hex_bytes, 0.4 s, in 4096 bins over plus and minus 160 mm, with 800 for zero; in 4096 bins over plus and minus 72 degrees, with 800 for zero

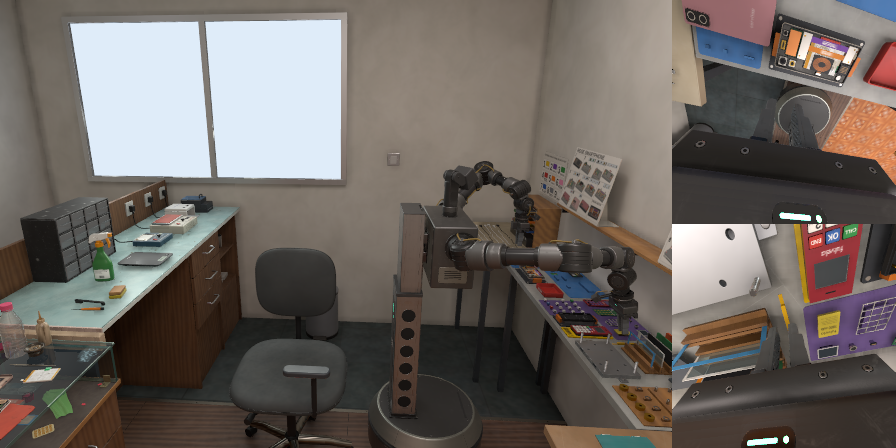R 1055 838 1434, 20 98 -1, 10 -1 100, 13. L 933 742 2122, 0 100 0, -6 0 -100, 22. Base. Camera 1754, 0 29 96, 100 0 0

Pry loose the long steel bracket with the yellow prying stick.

824804935800800800E0E800800800800800800CD1800800800
